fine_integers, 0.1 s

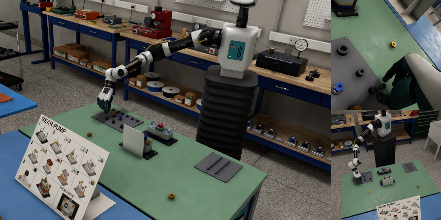R 342 -682 68, 0 0 -100, 100 -1 0, 12, tips 15 28 125, 15 66 126, 6 43 74, -10 40 66, -21 39 60. Base. Camera 1917 15 905, -88 -19 -43, -25 96 9
34236,-68206,6832,22293,22089,19,1190,1517,2782,12468,1525,6605,12580,623,4338,7401,-967,3986,6599,-2148,3935,5962,0,0,0

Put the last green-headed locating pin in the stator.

34242,-68195,6877,22283,22091,22,1041,1511,3087,12468,1518,6290,12577,612,4356,7412,-970,3977,6596,-2172,3948,5911,7,-17,-1
